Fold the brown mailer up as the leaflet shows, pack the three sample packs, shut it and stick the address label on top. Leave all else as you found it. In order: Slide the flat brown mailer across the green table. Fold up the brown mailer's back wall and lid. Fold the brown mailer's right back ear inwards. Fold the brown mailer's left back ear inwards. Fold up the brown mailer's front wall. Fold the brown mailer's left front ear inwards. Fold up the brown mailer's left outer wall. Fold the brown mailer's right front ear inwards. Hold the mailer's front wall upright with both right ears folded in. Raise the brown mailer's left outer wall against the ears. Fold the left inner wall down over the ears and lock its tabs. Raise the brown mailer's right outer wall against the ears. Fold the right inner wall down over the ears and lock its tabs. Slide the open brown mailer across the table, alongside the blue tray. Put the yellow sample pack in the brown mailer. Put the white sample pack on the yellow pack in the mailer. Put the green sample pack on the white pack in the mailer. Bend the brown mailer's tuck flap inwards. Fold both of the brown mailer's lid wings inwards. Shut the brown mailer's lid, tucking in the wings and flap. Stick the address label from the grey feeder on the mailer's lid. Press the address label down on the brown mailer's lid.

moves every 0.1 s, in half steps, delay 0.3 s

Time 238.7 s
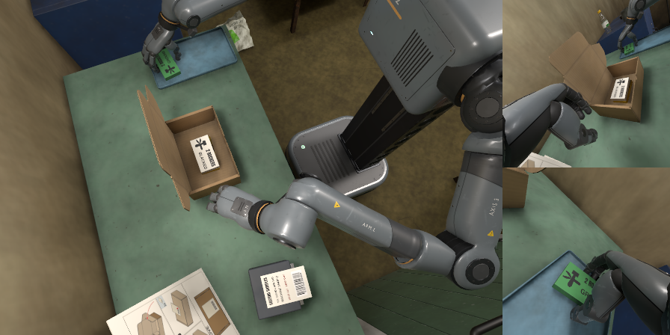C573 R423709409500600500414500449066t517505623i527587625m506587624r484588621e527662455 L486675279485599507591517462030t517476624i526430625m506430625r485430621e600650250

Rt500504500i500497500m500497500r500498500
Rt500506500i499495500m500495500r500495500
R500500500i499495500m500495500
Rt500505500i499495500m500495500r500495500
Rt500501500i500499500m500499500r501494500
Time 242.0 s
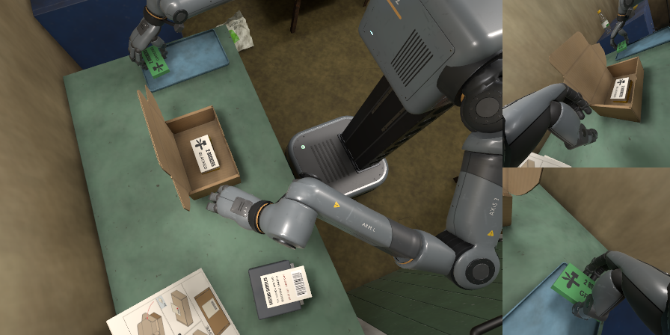C573 R418697402499600500413499450053t517512624i527581625m506581625r484581621e521658451 L486675279485599507591516462030t517476624i526430625m506430625r485430621e600650250

R570468405499506497500
R563484394499506497500e486514460
R558494385501506498500
R555498382500506500500
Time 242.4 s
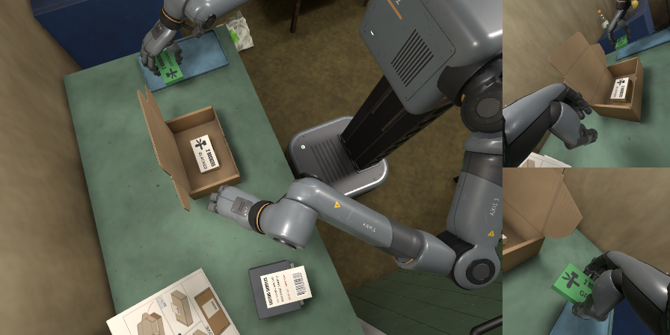C573 R435684385499600500411499455053t517512624i527581625m506581625r484581621e524661452 L486674279485599507591517462030t517476624i526430625m506430625r485430621e600650250

R555500382500506500500
R551506382498504499500
R543512379498504499500
R537516379500504500500
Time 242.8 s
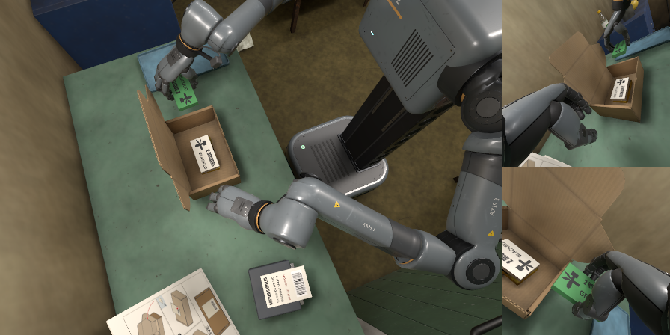C573 R448682362500600500409500459053t517512624i527581625m506581625r484581621e520665441 L486674279485599507591516462030t517476624i526430625m506430625r485430621e600649250

R532516386500504500500
R520512428
R508504475
hold
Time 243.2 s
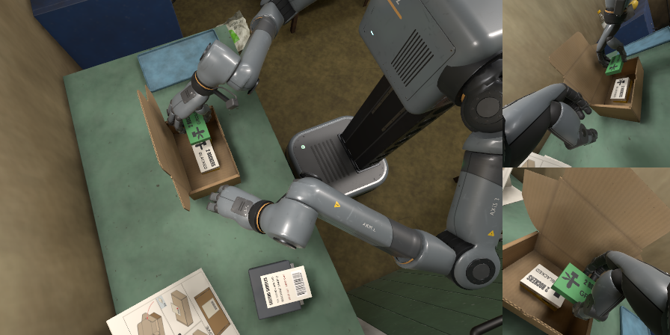C573 R458684336500600500407500463053t517512624i527581625m506581625r484581621e517667423 L486674279485599507591516462030t517476624i526430625m506430625r485430621e600649250

hold
hold
hold
R503524493
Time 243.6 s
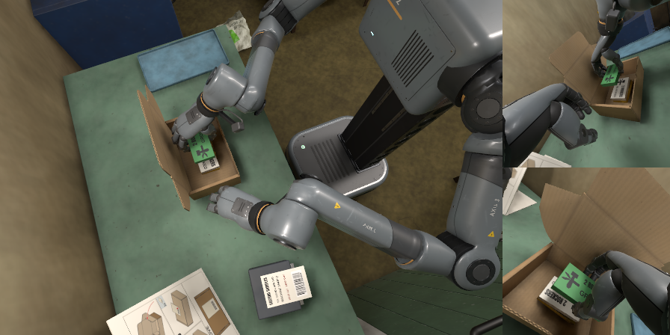C573 R460685327500600500407500464053t517512624i527581625m506581625r484581621e516667415 L486674279485599507591517462030t517476624i526430625m506430625r485430621e600649250

R504550489e508508501
R505564493e511510504
R501560498e513512505
R500550500e511510504
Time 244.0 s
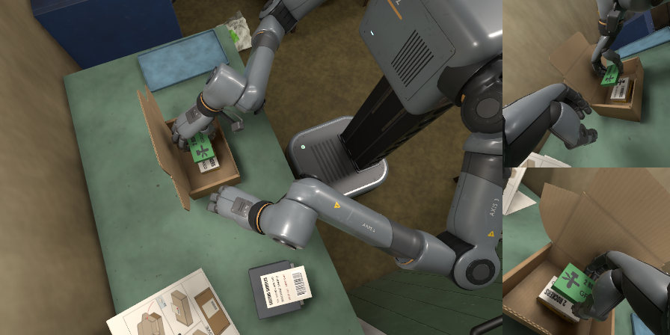C573 R460687326500600499407500463053t517512624i527581625m506581625r484581621e517667416 L486675279485599507591517462030t517476624i526430625m506430625r485430621e600650250

R502536501
R502516501
hold
R500506500
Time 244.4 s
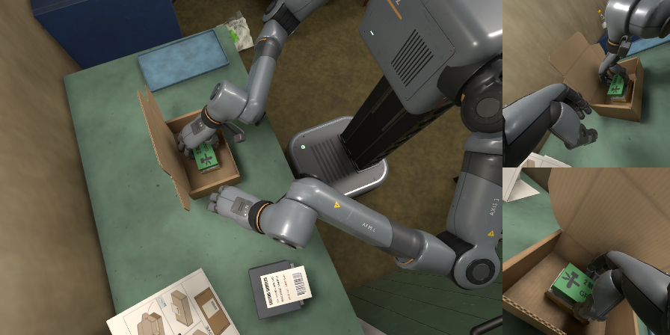C573 R461700325500600500407500464053t517512624i527581625m506581625r484581621e519670417 L486675279485599507591517462030t517476624i526430625m506430625r485430621e600650250

hold
R500500500500500500500
hold
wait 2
R500500500
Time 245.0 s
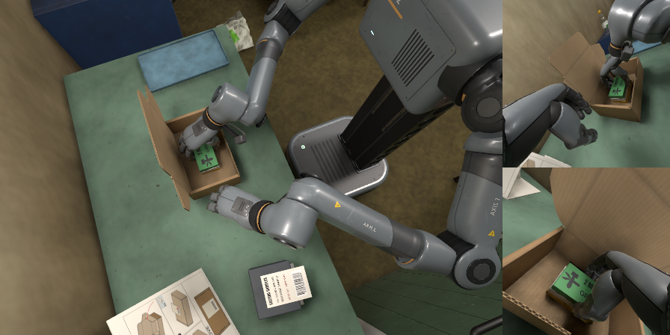C573 R461701325500600499407499464053t517512624i527581625m506581625r484581621e520670417 L486674279485599507591517462030t517476624i526430625m506430625r485430621e600649250

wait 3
Rt501520497i499489498 Li500502500m500501500
R500502500t500510499i500495499m500497499r500499500 Lt500498499i500503499r500502500
R500504500t500499500i500501500m500501500r500501500 Lt500493499i500505499m500503499
R500504500501500498500 Lt500499500i500501500m500501500
Rt500499500i500502500m500502500r500502500
R500502500t500498500i500502500m500502500r500502500 Li500498500
Rt500497500i500503500m500503500r500504500
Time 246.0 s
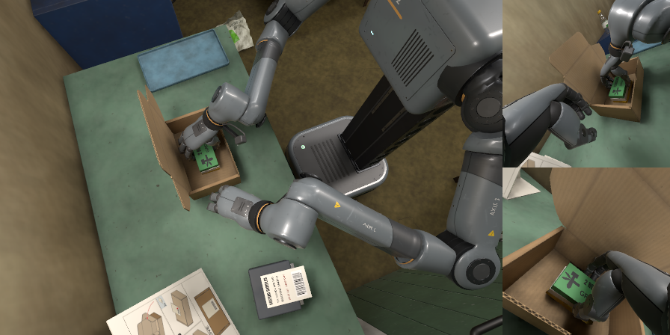C573 R461701325500600499407499464056t517511624i527582625m506582624r484582621e520670417 L486674279485599507591517462023t517473623i525434624m506432624r485431621e600649250

Rt500491500i501508500m500508500r499508500
Rt500493500i501506500
hold
Ri500501500
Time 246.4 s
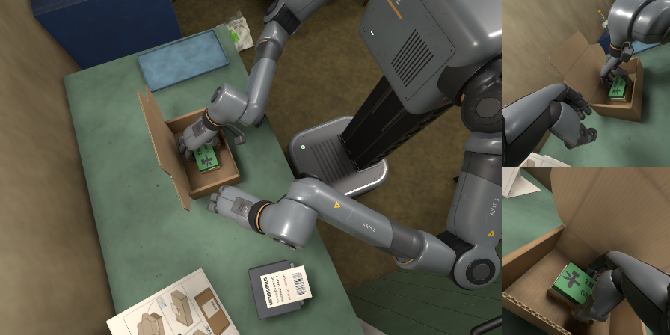C573 R461702325501600499407500464061t517508624i527585625m506585624r484585621e520670417 L486674279485599507591517462026t517475623i525432624m506432625r486432621e600649250

hold
R500498500
R500486500
R500468500
R500440506499500502500 L500498500
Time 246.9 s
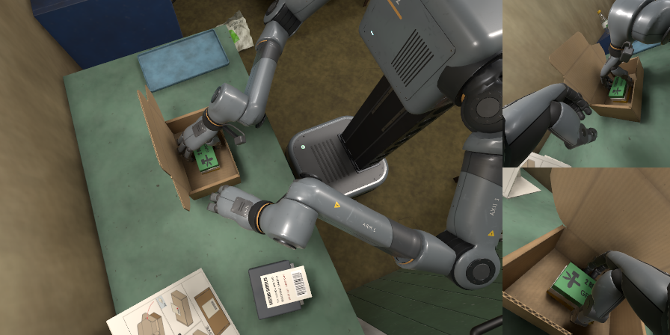C573 R461702325500600499407500463073t517502624i528591625m506591624r483591621e520670417 L486674279485599507591517462027t517475623i525432624m506432625r486432621e600649250

R501410513499498504500 L499494502500498500500
R500418545496488509500 L495476507500488500500
R497452589490478520500 L491452512499478502500
R492478617485470526500e545504649 L489436517501472503500
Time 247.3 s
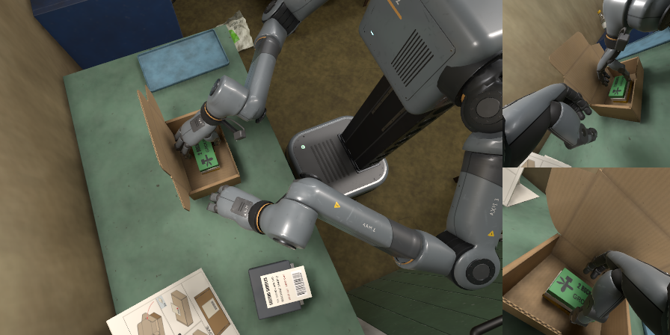C573 R461692326499600499407499463073t517502624i528591625m506592624r483591621e519669416 L486674279485599507591517462027t517475623i525432624m506432625r486432621e600649250

R489484620483466528500 L489430522501470503500
R482486607480464529500 L488434519499470502500
R471488590476462527500 L488436515499470502500
R466490581472460528500 L486438514501472503500
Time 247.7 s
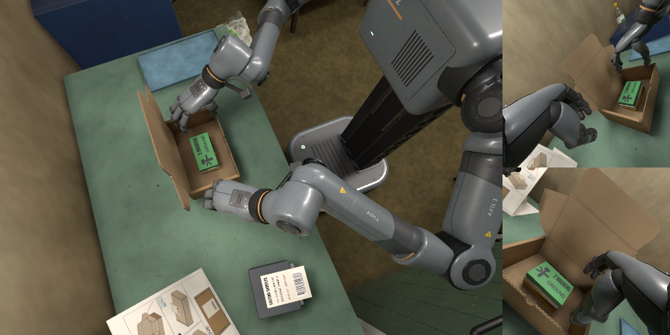C573 R459682344485598489416482449073t517502624i528591625m506592624r483591621e522669436 L484664282483598505596518478027t517475623i525432624m506432625r486432621e597649250

R463492582470460527500 L482440519501472503500
R461490573469474518500 L474448528500476500500
R457486554468492500500 L464458537499480497500
R456486534468508483500 L456468541499482497500
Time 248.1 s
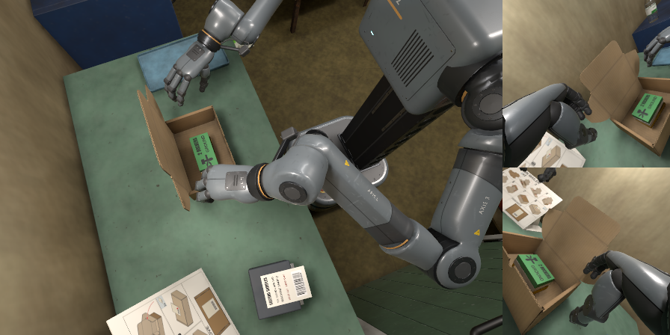C573 R453679362472590466440456433073t517502624i528591625m506592624r483591621e535661463 L480650285480598501598520499027t517475623i525432624m506432625r486432621e589647250

R456486519469518470500 L456470541499482497500
R459488512468522462500 L458468541501484498500
R461486511469524460500 L459466544500484500500
R463486511468526462500 L457466543500482500500
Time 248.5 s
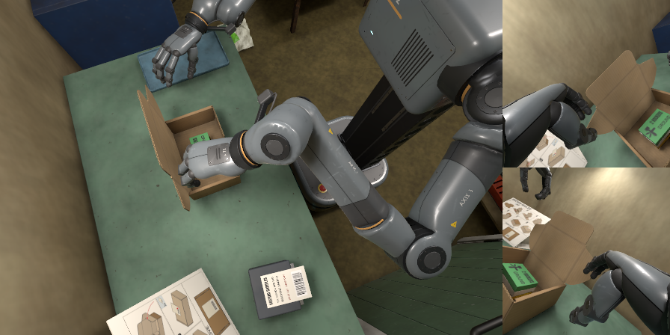C573 R444676372475580445441443444073t517502624i528591625m506592624r483591621e535646474 L472641293482598498597518514027t517475623i525432624m506432625r486432621e574643255

R463488513468526462500 L457466543501482498500
R461490512468526462500 L454476540501486498500
R461490511470524462500 L447492537499490497500
R461490511470524462500 L441502535501494498500
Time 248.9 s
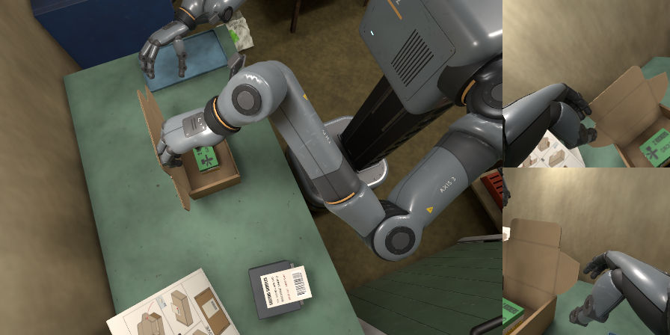C573 R436673374486570430417453469073t517502624i528591625m506592624r483591621e534651470 L463634302484599496595517527027t517475623i525432624m506432625r486432621e559637263

R461488511468524462500 L441502535501494498500
R464490509468526462500 L443504536501494498500
R466490510470526462500 L443502536501494498500
R473492509479518472500 L457502526
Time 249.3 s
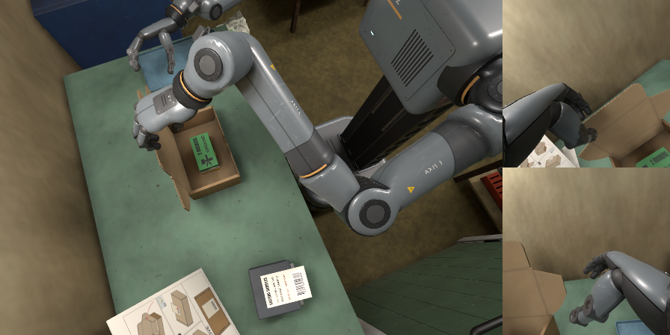C573 R428670376491555417403476494073t517502624i528591625m506592624r483591621e533659464 L452633310487599495593514534027t517475623i525432624m506432625r486432621e548631273

R488496504490508487500 L480500512
hold
hold
hold
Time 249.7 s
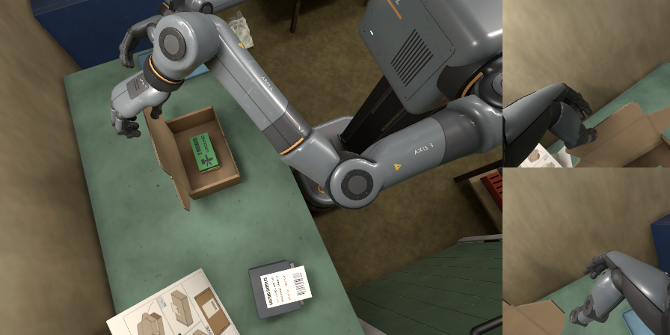C573 R421668378490541409401500511073t517502624i528591625m506592624r483591621e532664457 L441633316489599495592512537027t517475623i525432624m506432625r486432621e540626284

hold
hold
L497502501
hold
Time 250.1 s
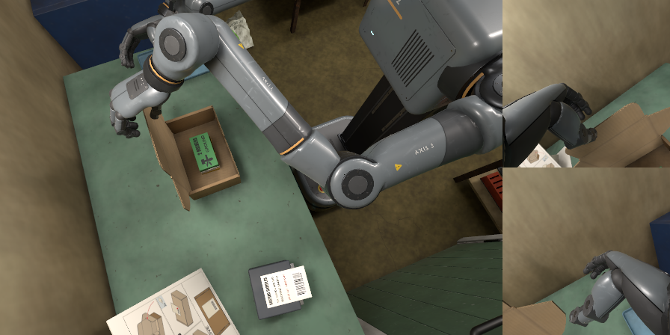C573 R421668377489541409401500512073t517502624i528591625m506592624r483591621e532664457 L442633316488599495592513537027t517475623i525432624m506432625r486432621e540626284

hold
Rt500501500m500499500 L500504500
R500500496t500506500i499494500m500494500r501494500 L498526499
R502500490t500512500i499489500m500488500r501489500 L499548497e507520492
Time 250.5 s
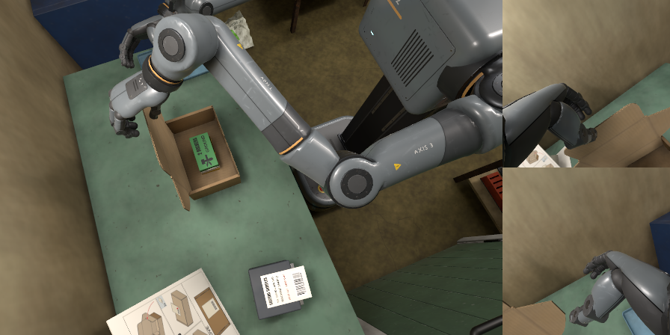C573 R421668377489541409401500511073t517502624i528591625m506592624r483591621e532665457 L441633316488599495592513537027t517475623i525432624m506432625r486432621e540626284

R501500486t500512500i499488500m500488500r501489500 L501554498e511522489
R501498486t500511500i499489500m500488500r501488500 L503544499
Rt500510500i499488500m500488500r501488500 L502526501
Rt500509500i499493500m500490500r501490500
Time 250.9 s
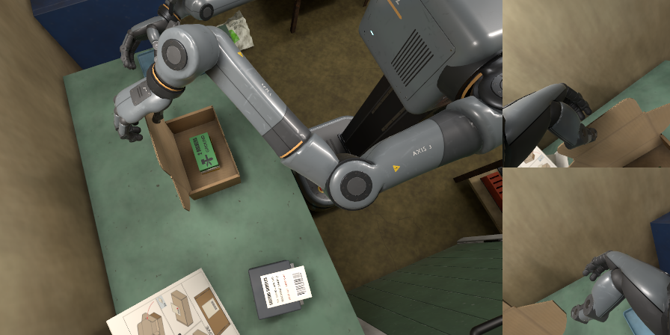C573 R422668376489541409401500511057t517510624i527583625m506583625r484583621e532665456 L441640316488599495592513537027t517475623i525432624m506432625r486432621e541628283

Rt500508500i499494500m500495500
Rt500502500
Rt501511497i499490498m500496499
Rt500502500i500499500m500499500
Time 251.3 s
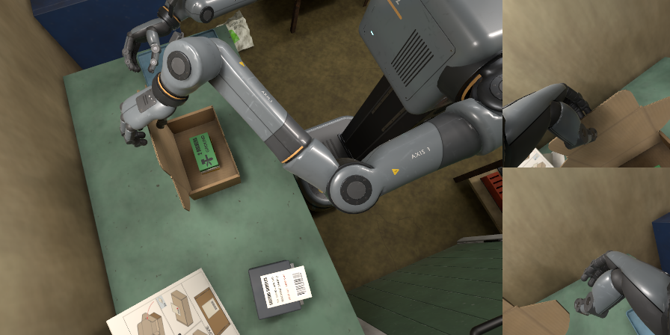C573 R422668374489541409401500511032t517521624i526571625m506569625r485570621e531665455 L441645316488599495592513537027t517475623i525432624m506432625r486432621e542631283

Rt500508498i500496499m500498499 L501498498
Rt499497501i500504500m500501500
hold
Ri500503501m500501501
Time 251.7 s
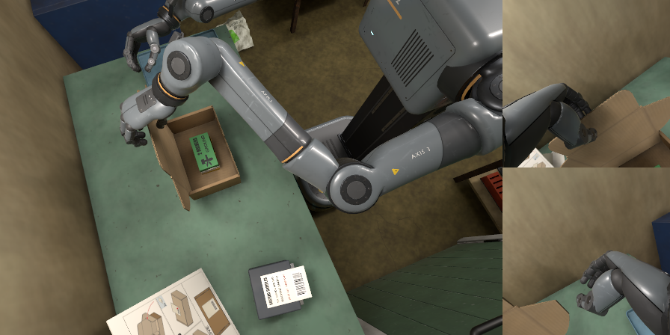C573 R422668375489541409401500511022t517528623i525565624m506567624r485569621e531665455 L441645316488599495592513537027t517475623i525432624m506432625r486432621e542631283

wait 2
L502500501t500495500i500504500m500506499r500505500
hold
Li500504500m500505500r500505500
L501500498499498502500t500496500i500504500m500504500r500505500
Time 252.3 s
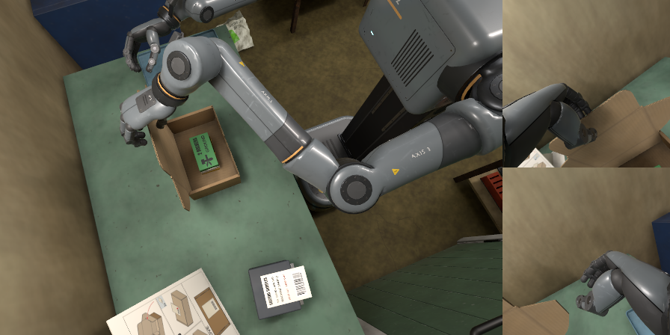C573 R422668375489541409401500511026t516526623i525568625m506568625r485569621e531665455 L441644316488599495592513537027t517475623i525432624m506432625r486432621e542631282

Li500504500m500504500r500505500
Lt500496500i500504500m500505500r500505500
Lt499496500i500504500m500504500r500505500
L502500501499500504500t499496500i500504500m500505500r500505500
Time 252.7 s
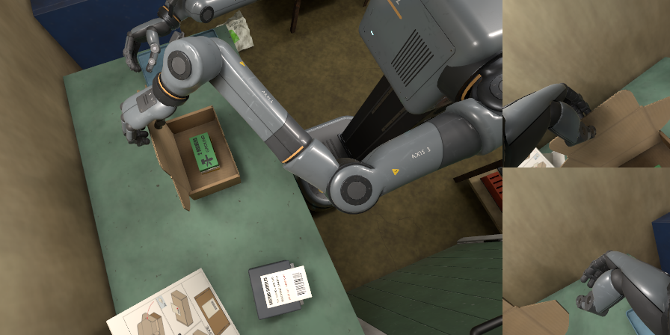C573 R422668375489541409401500511026t516526623i525568625m506568625r485569621e531665455 L441644316488599495592514538016t517470623i525437624m506438624r486438621e543631282

L507500503496500511500t500496500i500505500m500505500r500505500
L513502505491500522500t500496500i500505500m500505500r500504500
L519502507486500535500t500499500i500505500r500501500
L525506508482500547500t501495498i500502499m500501499r500502499
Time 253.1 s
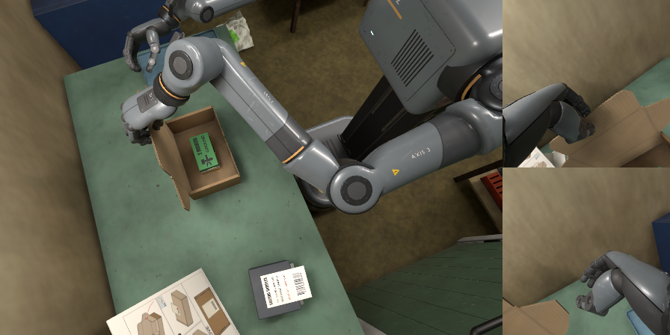C573 R422668375489541409401500511026t516526623i525568625m506568625r485569621e531665455 L441644316486599494591515538006t517465623i525442625m506444624r487444621e543631282

L531512510482500551500t502483493i499507496m500504497r500504498
L532516512482500551500t504472488i499513494m500507496r500505498
L532520512480500550500t504471487i499515493m500509495r500506497e537534476
L532526512480500550500e533530481
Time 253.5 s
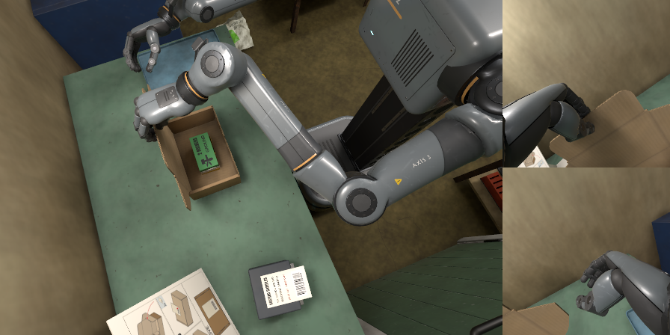C573 R422668375490541409401500511026t516526623i525568625m506568625r485569621e531665455 L444644317463591484585540535001t517464624i524447625m506447625r487446621e548638277

L532538512480500550500t504474488m500510495e532534489
L532552512480500550500e527536498
L526568510480500550500e519534505
L515582506480500550500t504474488m500510496r500505498e510534519
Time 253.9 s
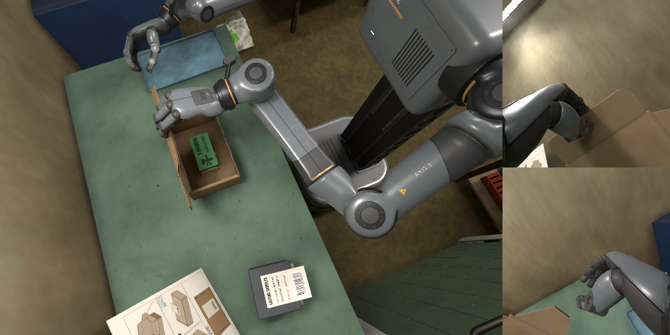C573 R422667375489541409401500511026t516526623i525568625m506568625r485569621e531665455 L450646319432568472563573526000t516461623i524446624m506446625r487445621e556646271

L502586501482500551500e498530533
L494580498482500547500e487526544
L493552497489500528500t505472487i499514494m500509496r500502499
L494526498496500509500
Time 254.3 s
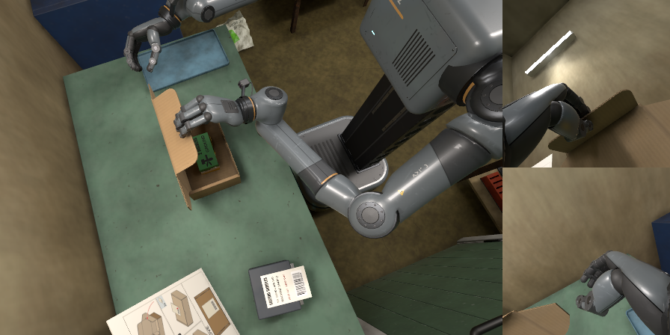C573 R422667375489541409401500511026t516526623i525568625m506568625r485569621e531665455 L456655322413533464531595512000t516460622i524447624m506446624r487446621e560653272

L496514499
hold
hold
L498498499506500485500t503478490i499511495m500508496r500501500
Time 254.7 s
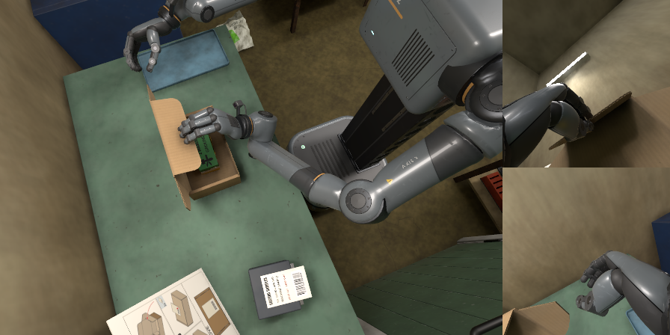C573 R422667375489541409401500511026t516526623i525568625m506568625r485569621e531665455 L456664321408507462506600502000t516461623i524447624m506445625r487446620e558656279

L502482501510500476500t501492498i500504499m500503499
L504472501511500472500t500501500i500499500m500499500r500499500
L504468501510500474500t500501500m500498500r500499500
R500500500 L504470501509500478500t500502500i500498500m500497500r500498500
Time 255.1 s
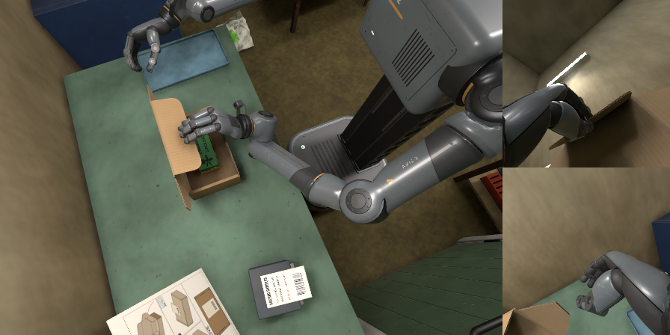C573 R422667375489541409401500511026t516526623i525568625m506568625r485569621e531665455 L456663322408509462509600503000t516461623i524446624m506445625r487446621e559656278

L506472502507500481500t500502500i500498500m500497500r500497500
L506470502506500485500t500506500i501494500m500494500r499494500
L508466501506500485500t501511500i501487500m500490500r499492500e500488489
L524454505505500481500i501488500m500491500r499491500e502486484
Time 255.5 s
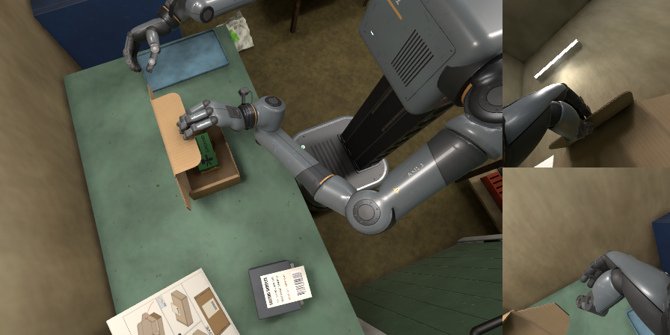C573 R422668375489541409401500511026t516526623i525568625m506568625r485569621e531665455 L457657322411529463527596510003t516463623i524444624m506443625r487444621e561655273

L539446500507504477500i501494500r499493500e515484472
R503498497 L548470454507524477500m500498500e575490429
R506498491 L551502402504544478500e648488393
R505500487 L556520374504554480500e679452383
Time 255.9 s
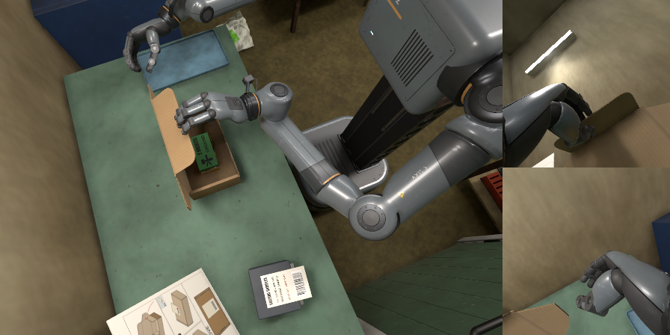C573 R422668375489541409401500511026t516526623i525568625m506568625r485569621e531666455 L460650323416542465539591515023t517472623i525433624m506434625r486436621e562652270

R505498487 L554520373505554481500e668414405
R503500493 L540524393514542482500e629424445
R501502496 L519526415524526482500
R502504494 L497528432539506483500
